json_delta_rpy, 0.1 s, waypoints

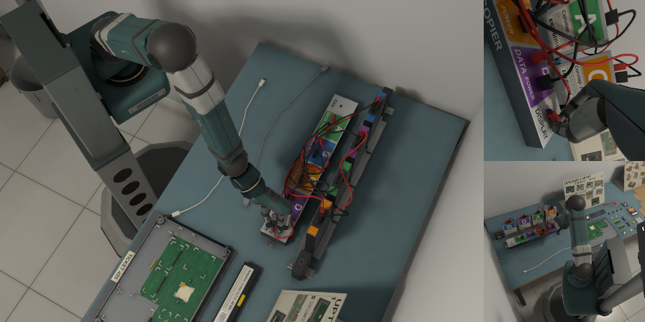R 150 -548 51, -33 -35 -87, 66 -75 5, 0, tips 15 36 124, 17 52 125, 7 44 66. Base. Camera -121 -951 1431, 20 40 -89, 82 -57 -7

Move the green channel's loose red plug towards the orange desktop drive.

{"arm": {"position": {"x": 1.8, "y": 5.3, "z": 13.2}, "rotation": {"roll": 0.0, "pitch": 0.1, "yaw": -0.1}, "grip": 0.01, "thumb": {"thumb_x": -0.1, "thumb_y": 4.1, "thumb_z": -1.2}, "index": {"index_x": 0.5, "index_y": -3.6, "index_z": -1.2}, "middle": {"middle_x": 0.0, "middle_y": -0.1, "middle_z": 0.5}}, "base": {"forward": 0.1, "left": 0.0, "turn_left": 0.0}}
